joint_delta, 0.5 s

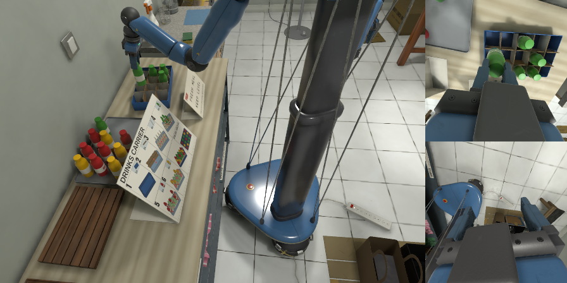R joints 49 4 110 0 -114 -49, 321 -495 974, 0 0 -100, 0 -100 0, 94. L joints 47 25 94 -5 -108 21, 427 609 1051, 6 19 -98, 94 -34 0, 29. Torso joints 798. Base. Camera -736 491 1761, 64 -11 -76, -25 -96 -7

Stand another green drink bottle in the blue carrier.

R501500501501500500500 L438510481491504559494 B500500500
